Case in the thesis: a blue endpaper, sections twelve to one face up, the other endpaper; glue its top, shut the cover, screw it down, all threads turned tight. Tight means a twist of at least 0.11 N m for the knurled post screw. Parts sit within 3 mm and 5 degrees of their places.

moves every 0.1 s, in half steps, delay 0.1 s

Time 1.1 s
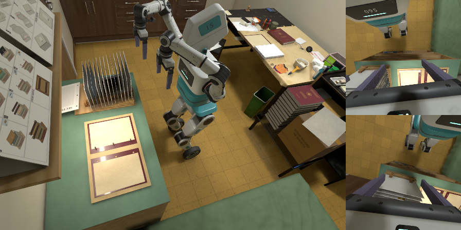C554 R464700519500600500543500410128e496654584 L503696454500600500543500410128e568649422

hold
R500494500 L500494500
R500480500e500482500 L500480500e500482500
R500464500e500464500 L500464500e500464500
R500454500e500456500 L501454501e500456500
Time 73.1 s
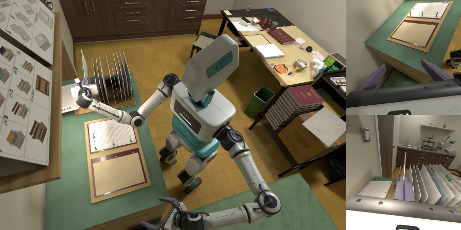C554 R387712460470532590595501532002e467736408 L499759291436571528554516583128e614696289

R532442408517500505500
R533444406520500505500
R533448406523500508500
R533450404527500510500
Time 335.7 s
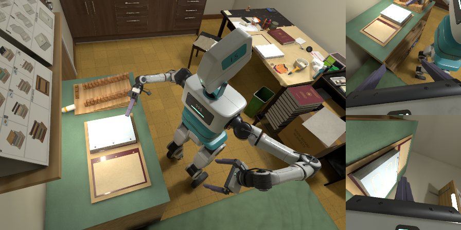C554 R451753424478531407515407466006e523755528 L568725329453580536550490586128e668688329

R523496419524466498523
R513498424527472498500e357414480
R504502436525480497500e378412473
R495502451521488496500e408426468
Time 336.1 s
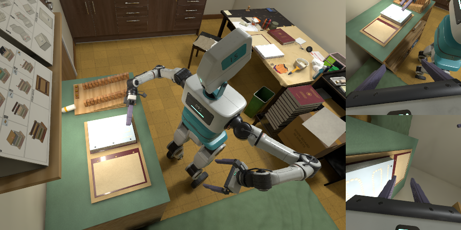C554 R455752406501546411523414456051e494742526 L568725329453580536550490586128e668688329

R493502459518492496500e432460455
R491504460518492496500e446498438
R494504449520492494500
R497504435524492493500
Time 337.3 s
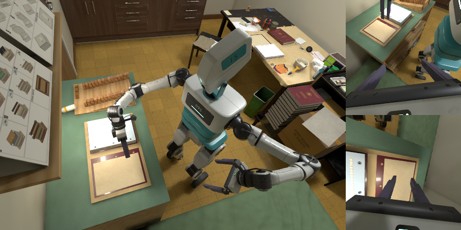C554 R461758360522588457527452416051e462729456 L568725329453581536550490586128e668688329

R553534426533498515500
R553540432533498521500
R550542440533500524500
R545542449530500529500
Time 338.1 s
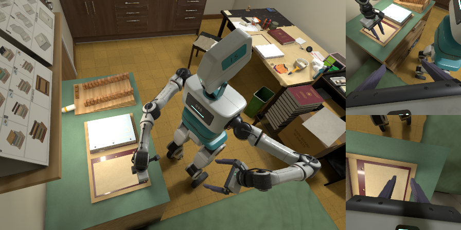C554 R480773335492600503533505406051e491713408 L568725329453580536550490586128e668688329

hold
hold
R500500500500500500500
R500500500
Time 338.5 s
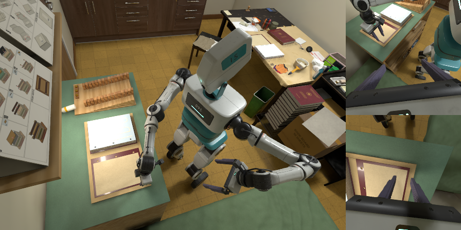C554 R481775334486599505532509406051e495713405 L568725329453580536550490586128e668688329

hold
R500504500
R500516503
R500530503
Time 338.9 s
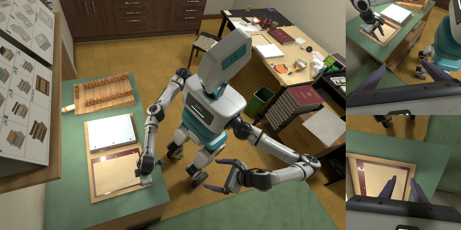C554 R481775334486599505532510406051e495713405 L568725329453580536550490586128e668688329

R497536503
R500534503
R500524503
R500516500
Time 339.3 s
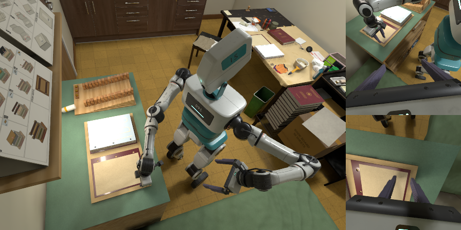C554 R480782334486599505532510406051e495717406 L568725329453580536550490586128e668688329

R500512500
R501508499
R500504500
hold
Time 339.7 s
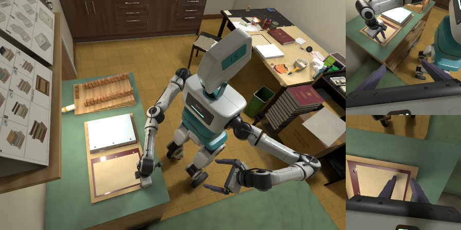C554 R480784334486599505532509406050e496718406 L568725329453580536550490586128e668688329

hold
R500502500
R500500500
R497500509
R496500516
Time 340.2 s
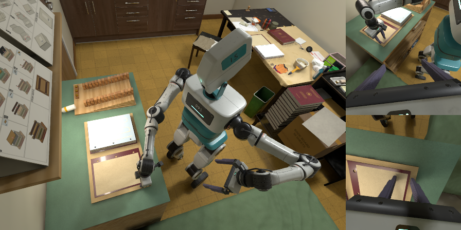C554 R480784334486599505533509406051e495718406 L568725329453580536550490586128e668688329

R494500514
hold
R496500507503502500500
hold
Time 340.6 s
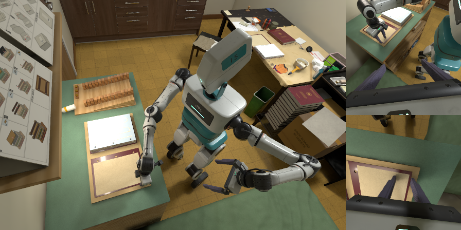C554 R480784336486599504533509406052e492719408 L568725329453580536550490586128e668688329

hold
R496496507500500500500
R496490507499500499500e483492509
R496476510496500499500
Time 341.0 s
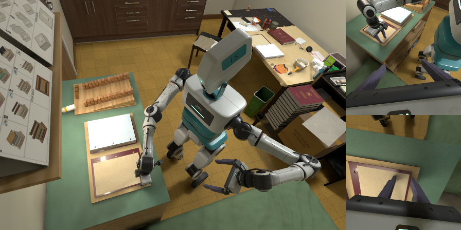C554 R480784336487599503532507406052e492719409 L568725329453580536550490586128e668688329

R496462510494500497500
R493454513497500497500
R492454514499500499500
R493456516499502499500
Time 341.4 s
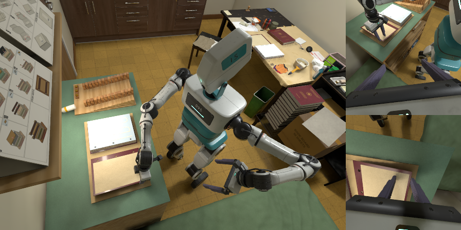C554 R480775336489599498533502406052e486717412 L568725329453580536550490586128e668688329

R492456517499502499500
R490456518499500499500
R490458521497500497500
R488460524493500496500
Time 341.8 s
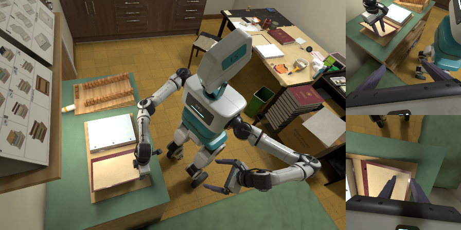C554 R479766339491599494532498405052e482715415 L568725329453580536550490586128e668688329

R489462526489500494500
R488466527484500493500
R489470526484500493500
R490482518493500496500
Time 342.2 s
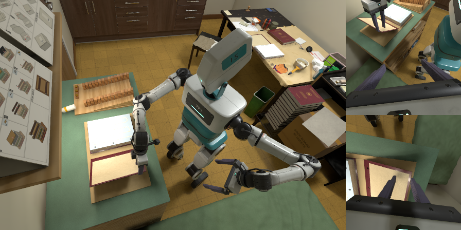C554 R478757343496598482532484407052e474716424 L568725329453580536550490586128e668688329

hold
R496504507
hold
R494502509501502501500
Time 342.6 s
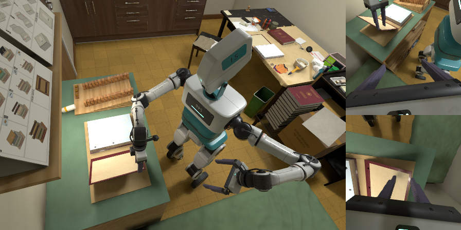C554 R477755344497598480532482407052e472717427 L568725329453580536550490586128e668688329

R492494514496500499500
R489484523490500496500
R486474531483500492500e468510555
R483468540479500490500
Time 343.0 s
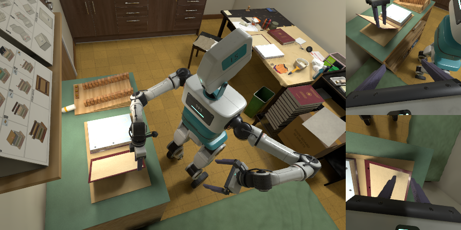C554 R477752346500596472531474409052e469718431 L568725329453580536550490586128e668688329

R482466544477500489500
R482470544479500490500
R481474545479500490500
R481476548477500492500
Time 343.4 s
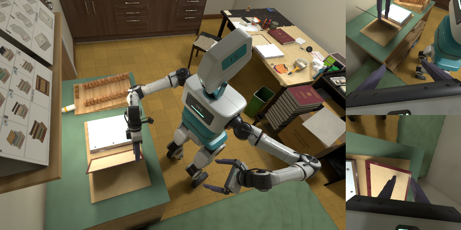C554 R474744354508588454529454416052e463723447 L568725329453580536550490586128e668688329

R479478550476500490500
R479482550477500489500
R479486550479500490500
R478488551477498492500
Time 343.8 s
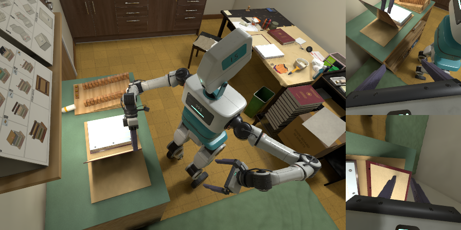C554 R471737364515576437524435428052e461729466 L568725329453580536550490586128e668688329

R478492554477498492500
R478496554479500490500
R479500553479500490500
R479502553477500492500
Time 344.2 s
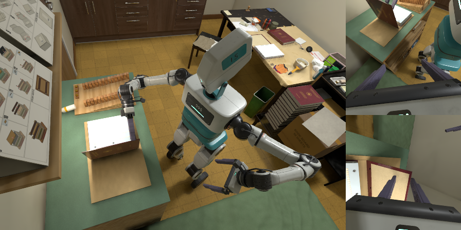C554 R467734375521560423519420443052e465736485 L568725329453580536550490586128e668688329

R478506554477500492500
R479508553477500492500
R479512553479498490500
R481516551480498492500
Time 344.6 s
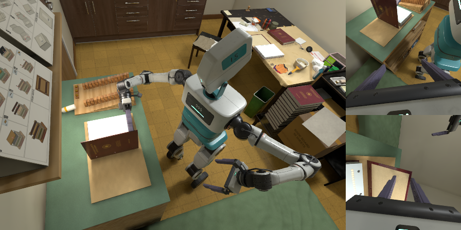C554 R463733387525541412513409461052e474741503 L568725329453580536550490586128e668688329

R481518548484502496500
R481518545490506499500
R485510538497506500500
R488502530499504501500
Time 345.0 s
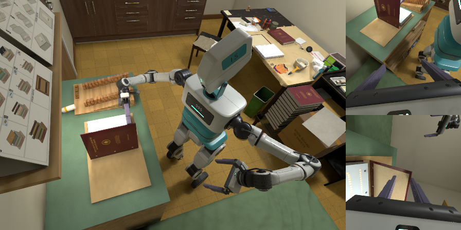C554 R459734397525528407509404474051e484746512 L568725329453580536550490586128e668688329

R493498516
R497498506501502501500
hold
hold
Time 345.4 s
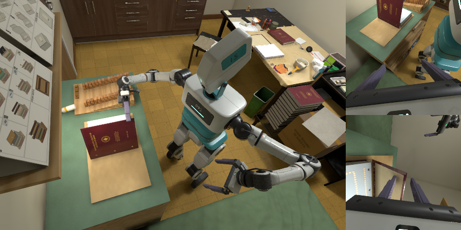C554 R458734400524528407509404473051e486746515 L568725329453580536550490586128e668688329

hold
hold
R499500499
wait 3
R497498509497506500500
R492498523496514501500
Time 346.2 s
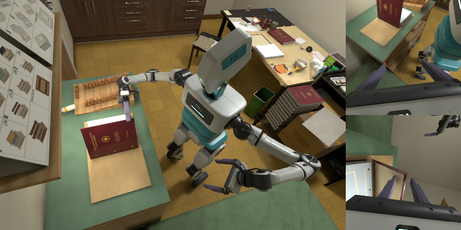C554 R458734400524528407509404473051e486746515 L568725329453580536550490586128e668688329

R486508543497520506500
R479518558499524507500
R478528562499528507500
R478532562499530510500
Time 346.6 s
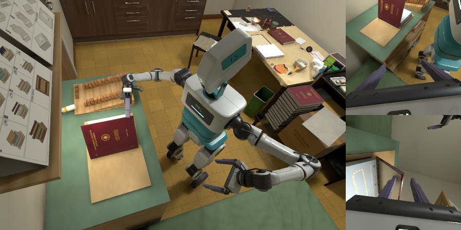C554 R455736409509527404509404474051e497749522 L568725329453580536550490586128e668688329

R481540560502528510500
R482546555503526508495
R483548545503524508500
R486548537503520508500
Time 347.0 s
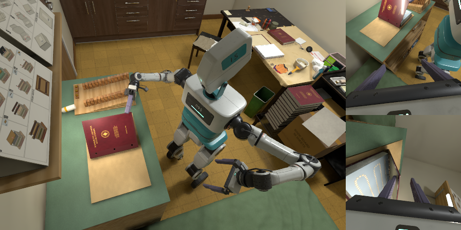C554 R451744422486527405509405471051e517756526 L568725329453580536550490586128e668688329

R492542528506516508500
R493530521506512506495
R497516511503506503500
R499504504501502501495
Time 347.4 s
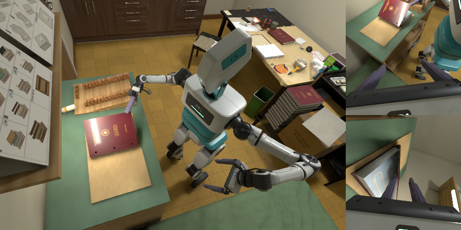C554 R448753429472529408511406467041e529759525 L568725329453580536550490586128e668688329

hold
R500500500500500500495
hold
R501500499500500500495
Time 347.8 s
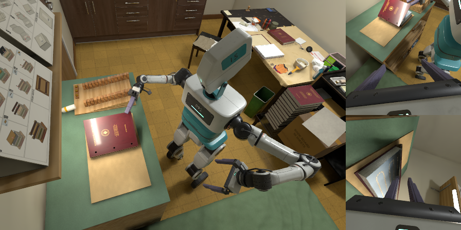C554 R448754429471529409511407466031e530759525 L568725329453580536550490586128e668688329

hold
R500500500500500500495
hold
R500500500500500500495
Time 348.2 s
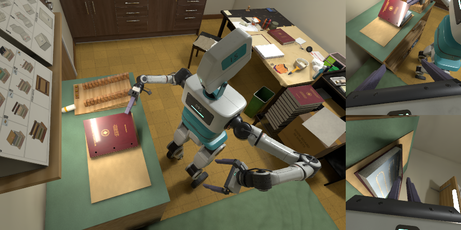C554 R448754429471529409511407466021e530759525 L568725329453580536550490586128e668688329

hold
R500500500500500500495
hold
R500500500500500500497
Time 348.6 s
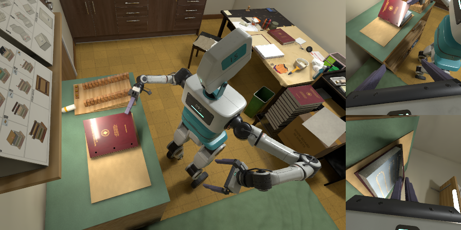C554 R448754429471530409511407466011e530759525 L568725329453580536550490586128e668688329

hold
R500500500500500500497
hold
hold
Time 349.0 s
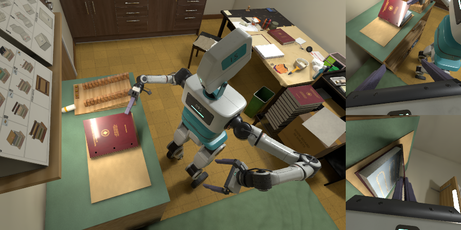C554 R448754430471530409512407466006e530759525 L568725329453580536550490586128e668688329

R500496497497500497505
hold
hold
hold
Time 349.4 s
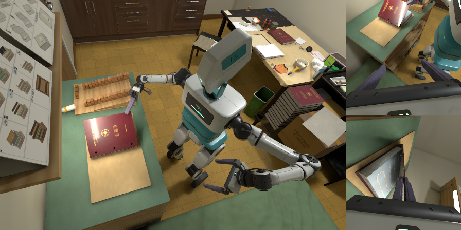C554 R448754430471531409512407465006e530758526 L568725329453580536550490586128e668688329

hold
hold
R497500509497508503500
R495504520497518506500
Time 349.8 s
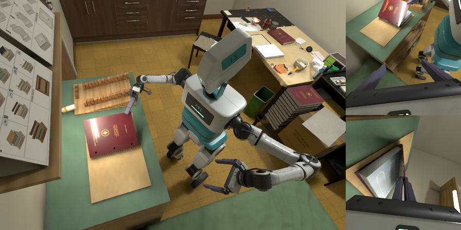C554 R448754429471530409512407465006e530758525 L568725329453580536550490586128e668688329

R492508528494528509500
R492516531493534510500
R492520534492534509505
R492524534490534504500
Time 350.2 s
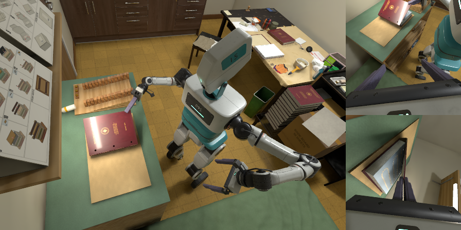C554 R447756435453526416512407465004e544761522 L568725329453580536550490586128e668688329

R492532537492536500505
R493534538491534497500
R496532533494528494500
R497526525497522494505
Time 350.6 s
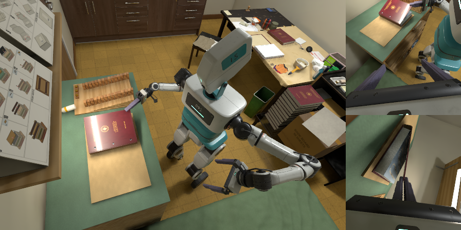C554 R444761442432516428507404472005e561764511 L568725329453580536550490586128e668688329

R500518514500514494500
hold
hold
R504506504
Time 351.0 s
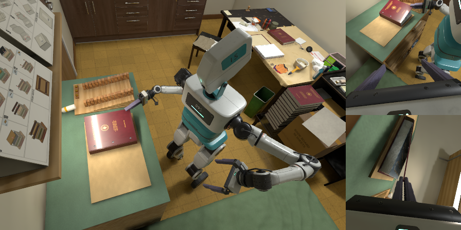C554 R444764445426515434502403475006e566764506 L568725329453580536550490586128e668688329

hold
hold
hold
hold
hold
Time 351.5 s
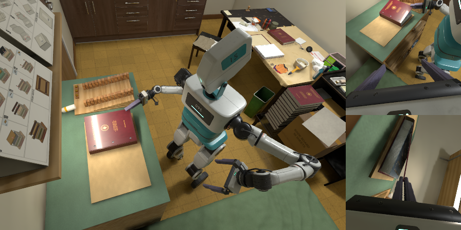C554 R444764445426515435502403475006e566764506 L568725329453580536550490586128e668688329

hold
R501504507
R502504510
R500504511
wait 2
R501512504501500496500
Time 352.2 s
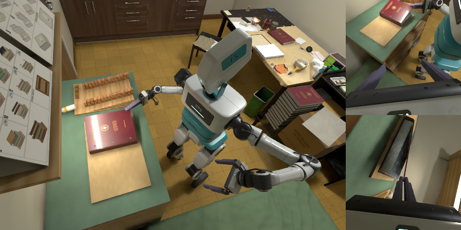C554 R444764445426515435502403475006e566764506 L568725329453580536550490586128e668688329

R504520499497500494500
R504526499493500493500
R504530501493500493500
R503530503493500493500
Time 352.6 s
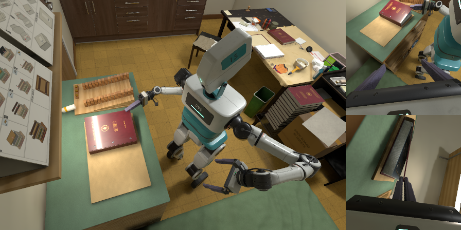C554 R444767445426513434501402480006e567764505 L568725329453580536550490586128e668688329

R503528503493500493500
R503520503
hold
hold
